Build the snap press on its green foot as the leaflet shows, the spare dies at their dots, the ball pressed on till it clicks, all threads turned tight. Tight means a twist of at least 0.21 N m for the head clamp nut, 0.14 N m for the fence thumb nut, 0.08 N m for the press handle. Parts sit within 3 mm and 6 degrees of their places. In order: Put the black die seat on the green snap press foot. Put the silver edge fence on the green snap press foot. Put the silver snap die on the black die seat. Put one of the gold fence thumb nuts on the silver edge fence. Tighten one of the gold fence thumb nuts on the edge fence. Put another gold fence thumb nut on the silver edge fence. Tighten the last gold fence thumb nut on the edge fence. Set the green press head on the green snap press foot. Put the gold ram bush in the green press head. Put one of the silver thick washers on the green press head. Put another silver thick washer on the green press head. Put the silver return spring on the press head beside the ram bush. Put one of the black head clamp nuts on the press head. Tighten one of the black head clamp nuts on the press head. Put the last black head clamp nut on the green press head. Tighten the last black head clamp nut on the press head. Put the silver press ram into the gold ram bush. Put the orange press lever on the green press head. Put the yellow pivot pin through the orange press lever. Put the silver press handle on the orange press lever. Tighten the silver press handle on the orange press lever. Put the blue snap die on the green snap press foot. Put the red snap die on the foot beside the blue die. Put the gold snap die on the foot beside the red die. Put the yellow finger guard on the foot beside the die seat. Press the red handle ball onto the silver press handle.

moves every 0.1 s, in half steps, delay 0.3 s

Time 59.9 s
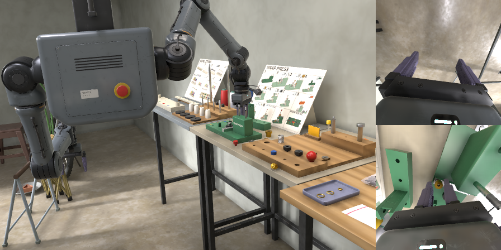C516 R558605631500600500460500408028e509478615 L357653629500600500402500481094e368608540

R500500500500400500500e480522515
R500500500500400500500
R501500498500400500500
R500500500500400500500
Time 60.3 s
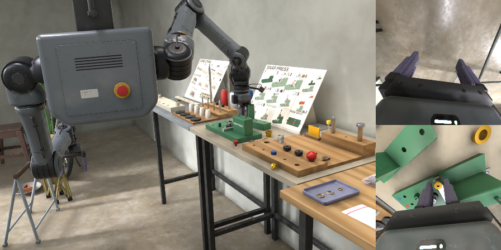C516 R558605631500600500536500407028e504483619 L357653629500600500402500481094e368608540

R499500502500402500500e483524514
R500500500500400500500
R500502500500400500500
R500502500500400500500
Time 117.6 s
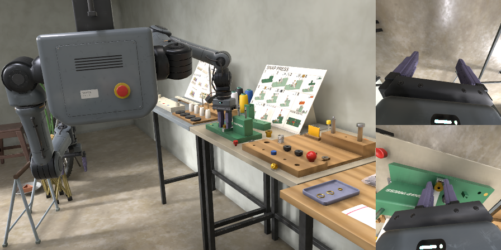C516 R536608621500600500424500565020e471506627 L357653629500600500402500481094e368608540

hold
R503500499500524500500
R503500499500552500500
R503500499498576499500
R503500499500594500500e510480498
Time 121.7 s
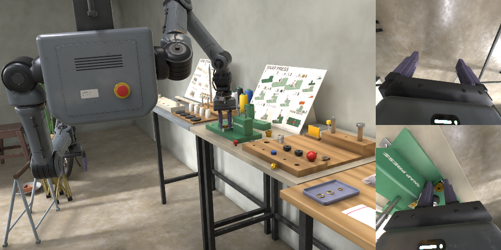C516 R537608621500600500400500495027e494476616 L357653629500600500402500481094e368608540

R500494500500400500500
R500498500500398500500e483514508
R500500500500398500500
R502500501500398500500
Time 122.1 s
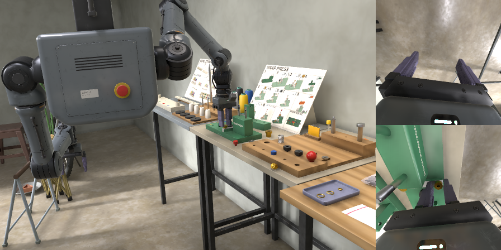C516 R537605621500600500419500442027e490477616 L357653629500600500402500481094e368608540

R500500500500398500500
R500500500500398500500e483516508
R498500499500398500500
R500500500500398500500
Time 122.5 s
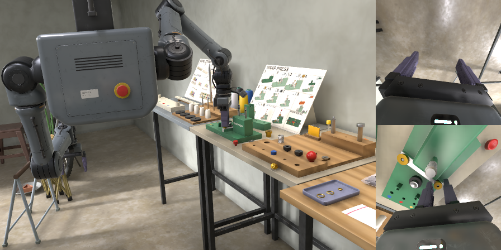C516 R537605621500600500494500400027e484482619 L357653629500600500402500481094e368608540

R500500500500396500500
R499500502500396500500e488516508
R500500500500398500500
R500500500500398500500
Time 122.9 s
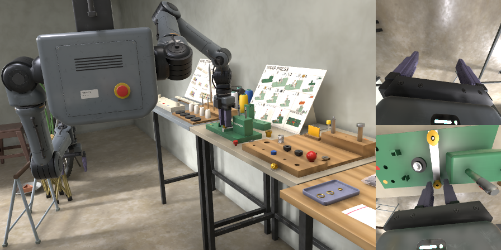C516 R537605621500600500568500426027e480486621 L357653629500600500402500481094e368608540

R500500500499398502500
R500500500499398502500e493518506
R501500498500398500500
R501500498500398500500
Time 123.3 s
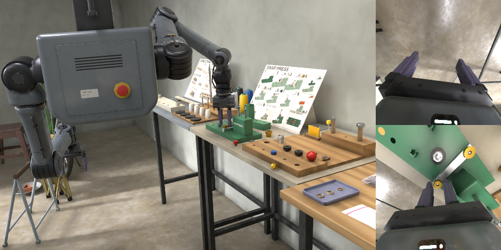C516 R537605621500600500600500497027e477491623 L357653629500600500402500481094e368608540

R500500500500398500500e489518506
R499500502500398500500
R500500500500398500500
R500500500500398500500e494516504
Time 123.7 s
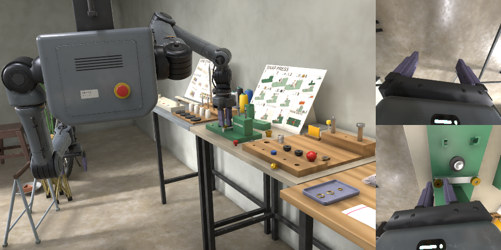C516 R537605621500600500572500569027e475495624 L357653629500600500402500481094e368608540

R500500500499398502500
R500500500499398502500
R500506500500396500500
R500510500500400500500e496522505
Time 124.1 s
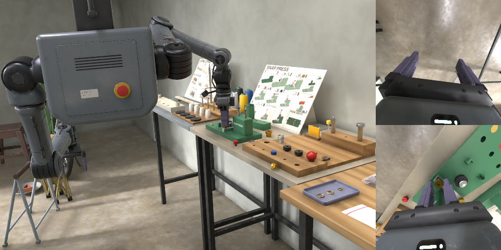C516 R537605621500600500502500600027e473499625 L357653629500600500402500481094e368608540

R500512500500418500500e498518504
R500512500500438500472e498518504
R500508500500466500500
R500502500
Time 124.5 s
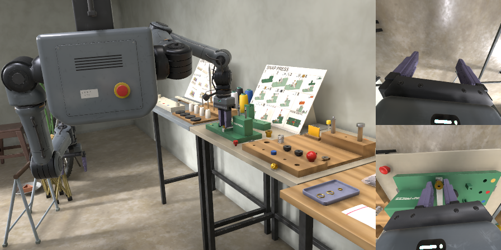C516 R537607621500600500435500576027e472504626 L357653629500600500402500481094e368608540

hold
hold
hold
hold
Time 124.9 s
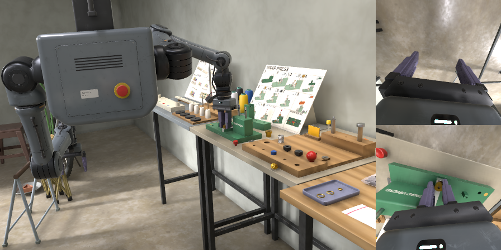C516 R536608621500600500424500565019e471505627 L357653630500600500402500481094e368608540

hold
R503500499500524500500
R503500499500552500500
R503500497498576499500
R503500497499596497500e509478495
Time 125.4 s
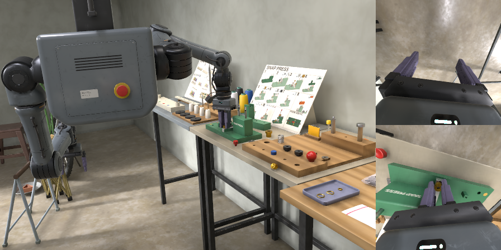C516 R536608621500600500426500567019e472505627 L357653629500600500402500481094e368608540

R503500497501604498500
R503500497500604500500
R503500497498604499500
R503500497498604499500e511478496
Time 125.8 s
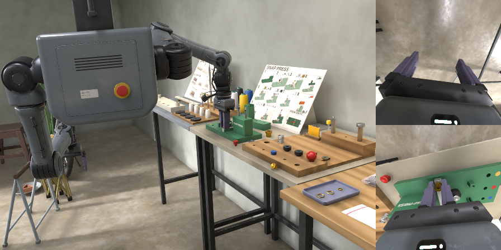C516 R536608621500600500479500598018e473501626 L357653630500600500402500481094e368608540

R503500497501604498500
R503500497501604498500
R504500495498604499500e513478495
R504500495498604499500
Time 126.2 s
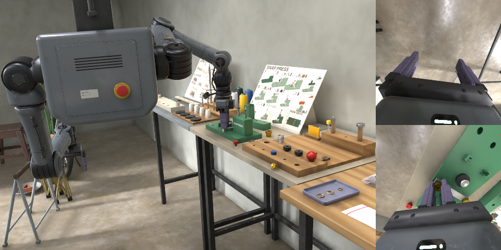C516 R536608622500600500555500584018e475497625 L357653630500600500402500481094e368608540

R504500495500604500500
R502500495500604500500e514478493
R502500496498604499500
R502500496498604499500
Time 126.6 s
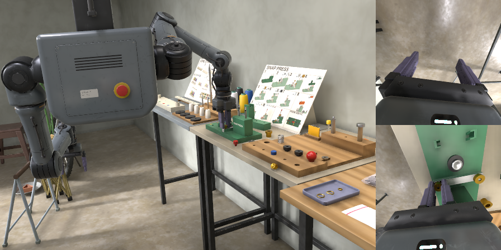C516 R537608622500600500598500520018e478493624 L357653630500600500402500481094e368608540

R502500496498604499500e517476492
R502500496498604499500
R502500496500604500500
R502500496500602500500
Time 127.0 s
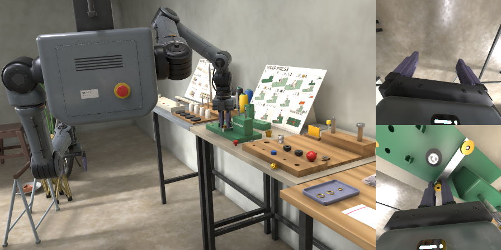C516 R537608622500600500583500444018e482488622 L357653630500600500402500481094e368608540

R502500496500602500500e520478489
R502500496498604499500
R502500496500604500500
R502500496500602500500e523478488
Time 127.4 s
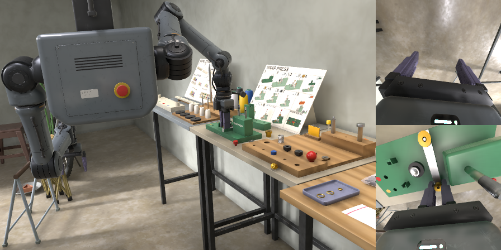C516 R537608622500600500518500402018e486483620 L357653630500600500402500481094e368608540

R502500496500602500500
R501500498500602500500
R501500498500602500500
R503500499500600500500
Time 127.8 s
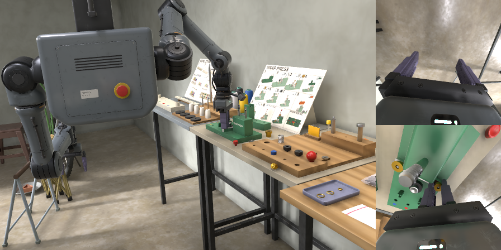C516 R537608621500600500450500413018e489480619 L357653630500600500402500481094e368608540

R503500499500584500500e523484488
R503500499500562500510
R503500499500532500509
R503500499500510500500
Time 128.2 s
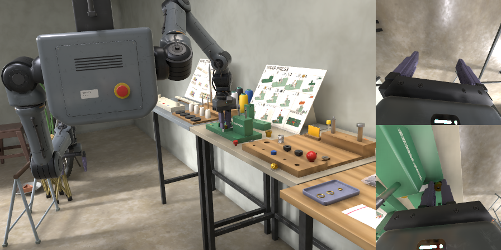C516 R537608621500600500402500481018e495476615 L357653630500600500402500481094e368609540

hold
hold
hold
R500498500500494500500
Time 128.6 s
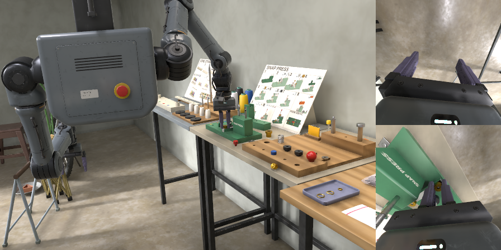C516 R537608621500600500400500503025e496475615 L357653630500600500402500481094e368609540

R500492500500474500500
R500488500500452500500
R499488502500426500500
R502490501500406500500
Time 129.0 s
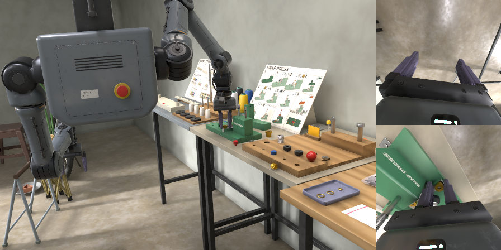C516 R537608621500600500400500499027e495475615 L357653629500600500402500481094e368609540

R500494500500398500500e479510508
R500498500500398500500
R500500500500398500500
R500500500498398499500
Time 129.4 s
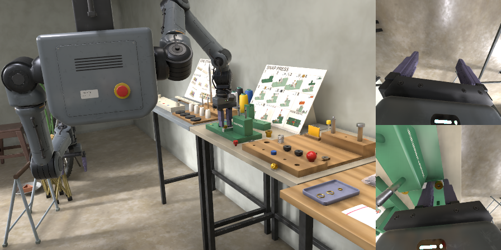C516 R537605621500600500419500442027e490476616 L357653629500600500402500481094e368608540

R500500500500398500500e483516510
R500500500500396500500
R500500500500398500500
R500500500500398500500e485516509
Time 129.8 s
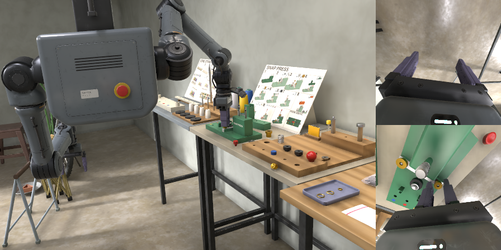C516 R537605621501600500485500401027e485481619 L357653629500600500402500481094e368608540

R500500500500398500500
R500500500500398500500
R500500500500398500500
R500500500499398502500e490518507
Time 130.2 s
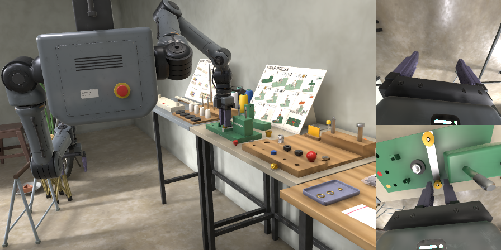C516 R537605621501600500560500420027e481485621 L357653629500600500402500481094e368608540

R500500500497396501500
R502500501500396500500e486518507
R500500500500398500500
R500500500500398500500e489516506
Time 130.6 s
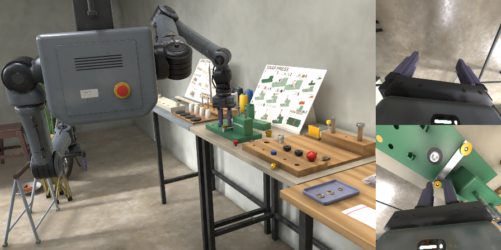C516 R537605621500600500599500486027e478489622 L357653629500600500402500481094e368608540

R500500500500398500500
R500500500500398500500
R500500500500398500500e491518505
R500500500499398502500
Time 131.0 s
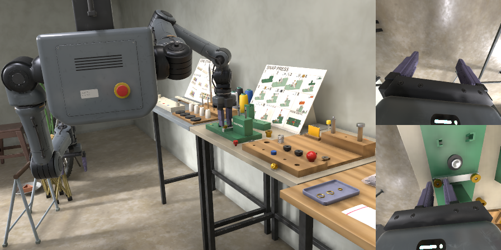C516 R537605621501600500579500562027e475494624 L357653629500600500402500481094e368608540

R500500500497398501500
R500502500498396499500e488520503
R500506500500396500500
R501510498500402500500
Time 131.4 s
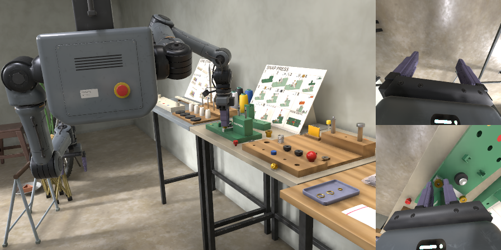C516 R537605621500600500512500599027e473498625 L357653629500600500402500481094e368608540

R500512500500418500500
R500512500500438500472e498512504
R500506500499466502500e505502502
hold
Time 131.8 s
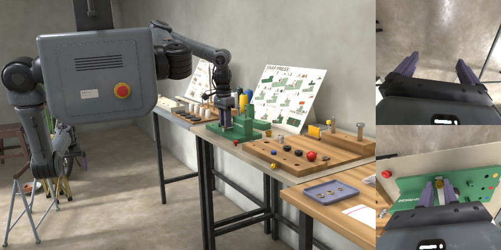C516 R537607621501600500440501580027e471504626 L357653629500600500402500481094e368608540

hold
hold
hold
hold
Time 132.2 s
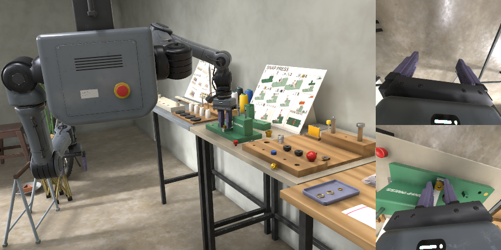C516 R537608621500600500424500565026e472504626 L357653629500600500402500481094e368608540

hold
hold
R503500497501524498500
R503500497501552498500
R503500497498578499500
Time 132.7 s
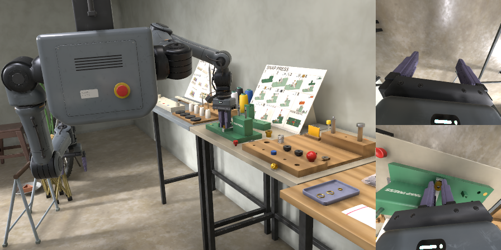C516 R537608621500600500424500565018e472504626 L357653630500600500402500481094e368608540

R503500497498596499500e508482497
R503502497501602498500
R503502497501604498500
R503500497500604500500e515478496
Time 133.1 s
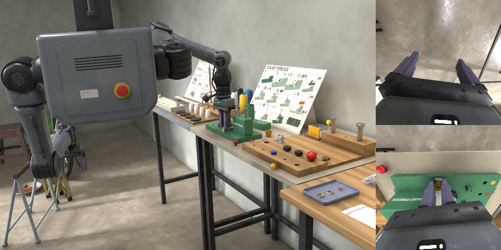C516 R537608621500600500460500592018e473502626 L357653630500600500402500481094e368608540

R503500497500604500500
R503500497500604500500e511480496
R503500497501604498500e511476494
R503502497499606497500
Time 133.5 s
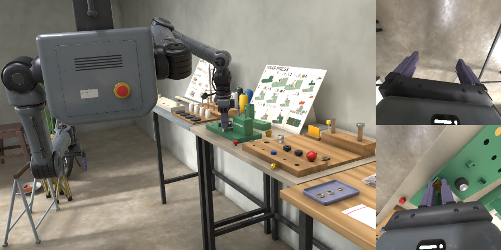C516 R537608621500600500537500593018e475497625 L357653630500600500402500481094e368608540

R503502497500606500500
R503500497500604500500e517478492
R503500497498604499500
R503500497498604499500
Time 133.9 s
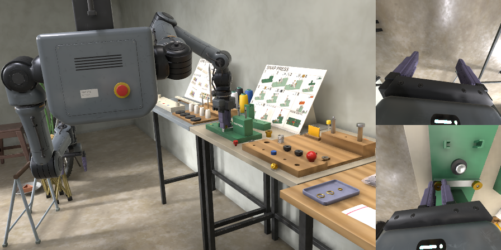C516 R537608621500600500592500539018e478493624 L357653630500600500402500481094e368608540

R503500497501604498500e517478492
R503500497501604498500
R503500497500604500500
R503500497500604500500e519480491
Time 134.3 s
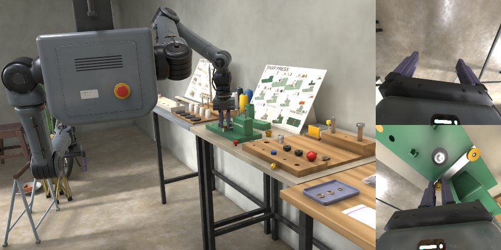C516 R537608621500600500592500461018e481488622 L357653630500600500402500481094e368608540

R503500497498604499500
R503500497498604499500
R503500497500604500500e522478490
R503500497500604500500
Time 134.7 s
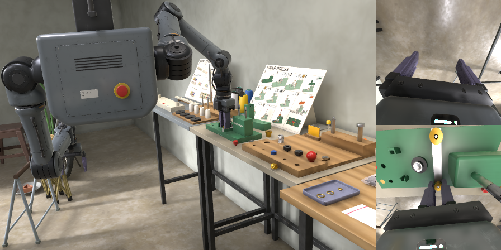C516 R537608621500600500537500407018e485484620 L357653630500600500402500481094e368609540

R503500497500604500500
R503500497501604498500e523480488
R503500497501602498500
R503500497500604500500
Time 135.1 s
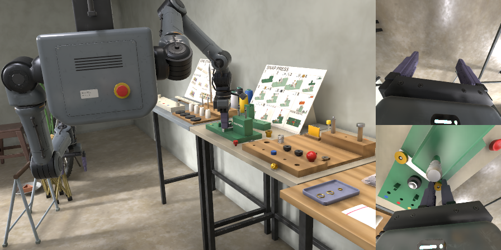C516 R537608621500600500459500409018e489479618 L357653630500600500402500481094e368608540

R504500495500600500500
R502500495500584500500
R502500496500562500510
R502500496500534500509e512492492
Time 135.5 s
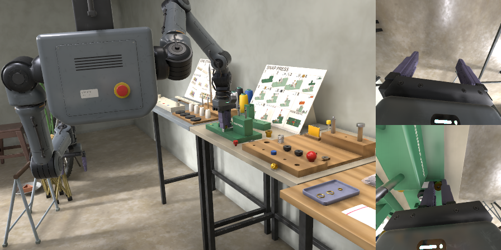C516 R537608622500600500406500465018e494476616 L357653630500600500402500481094e368608540

hold
R502500496500502500500
R500500500500496500500
R499494502500476500500
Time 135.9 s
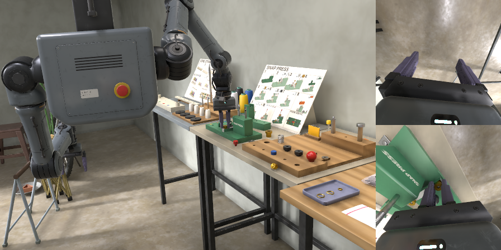C516 R537608621500600500400500503028e497474614 L357653630500600500402500481094e368608540

R499488502500450500500
R500488500498424499500
R500490500498406499500
R500494500500398500500e482510507
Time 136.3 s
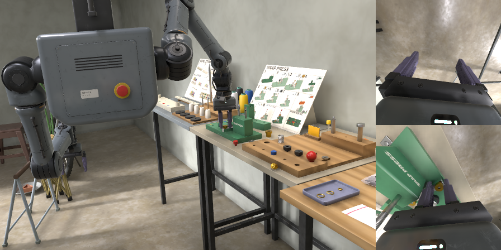C516 R537607621500600500401500489027e495474614 L357653629500600500402500481094e368608540

R500498500500396500500
R501500498500398500500
R500500500500398500500
R500502500499396502500
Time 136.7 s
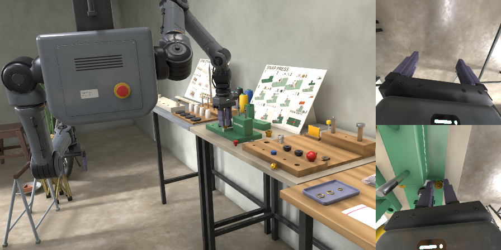C516 R537605621501600500433500426027e489476616 L357653629500600500402500481094e368608540

R502500501498396499500e485516509
R500500500500396500500
R500500500500398500500
R500500500500398500500
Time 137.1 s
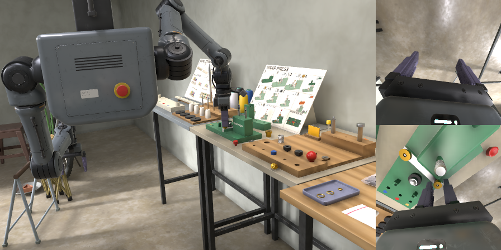C516 R537605621500600500506500400027e485481619 L357653629500600500402500481094e368608540

R500500500500396500500
R500500500500396500500e489516506
R501500503500396500500
R502500501500396500500
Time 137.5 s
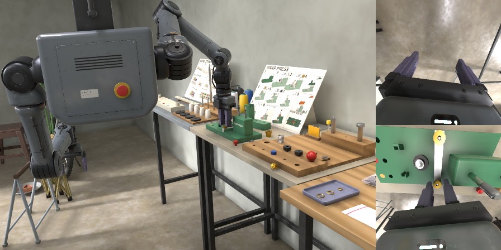C516 R537605621500600500576500435027e481485621 L357653629500600500402500481094e368608540

R500500500498396499500
R498500499498398499500e487516505
R502500501500398500500
R502500501499396502500
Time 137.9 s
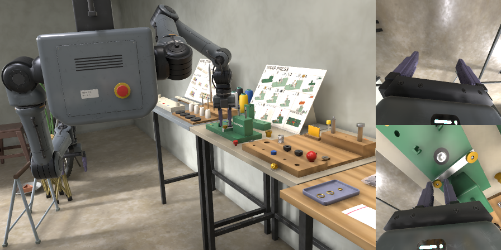C516 R537605621501600500600499510027e477490623 L357653629500600500402500481094e368608540

R500500500499396502500
R498500499500396500500e491518505
R498502499500398500500
R500506500500398500500
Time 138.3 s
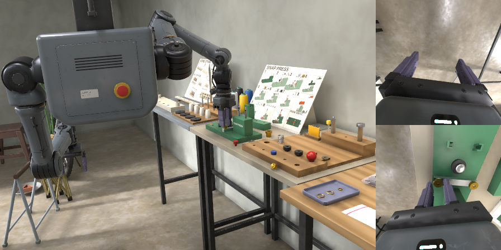C516 R537605621500600500562500578027e475494624 L357653629500600500402500481094e368608540

R502510501498400499500e498524505
R500512500498416499500
R500512500500438500472
R500508500500466500500
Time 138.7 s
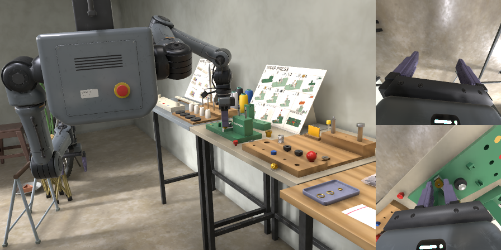C516 R537606621501600500488500599027e473499625 L357653629500600500402500481094e368608540

hold
hold
hold
hold
